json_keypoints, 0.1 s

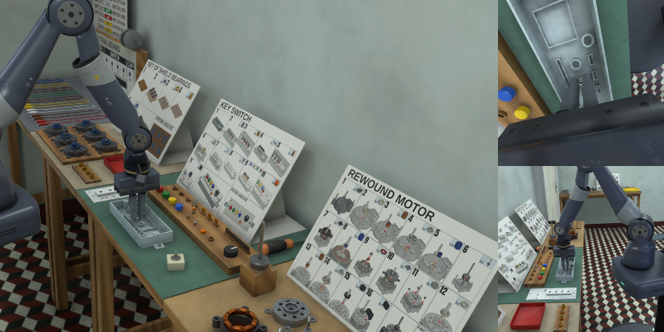R 384 -187 28, 0 0 -100, -97 26 0, 9. Base. Camera -454 -1259 747, 71 59 -38, 66 -75 8
{"arm": {"points": [383.4, -186.9, 147.5, 397.8, -191.1, 27.6, 369.7, -183.5, 27.5]}, "base": [0.0, 0.0, 0.000]}

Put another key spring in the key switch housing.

{"arm": {"points": [383.9, -186.9, 147.2, 405.5, -193.0, 27.3, 362.9, -181.5, 27.1]}, "base": [-0.2, -0.2, 0.000]}
